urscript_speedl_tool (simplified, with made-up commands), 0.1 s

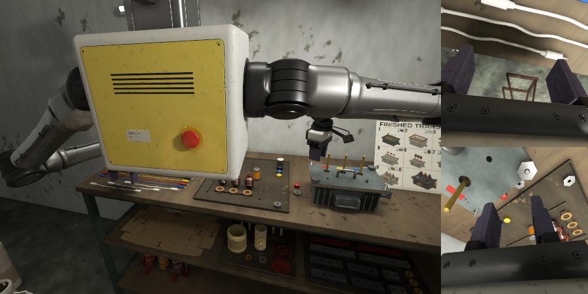R 354 363 760, 0 100 0, -72 0 -69, 41. L -463 513 886, 0 100 0, 98 0 -22, 94. Base. Camera 573, -1 38 92, 100 4 0

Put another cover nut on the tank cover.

right: speedl(in_tool([-0.117, 0.112, 0.049, 0.00, 0.01, -1.77]), a=5)
right: rq_move(144)
left: speedl(in_tool([0.000, 0.000, 0.000, 0.00, 0.00, 0.00]), a=5)
left: rq_move(0)
set_base([0.000, 0.000, 0.00])
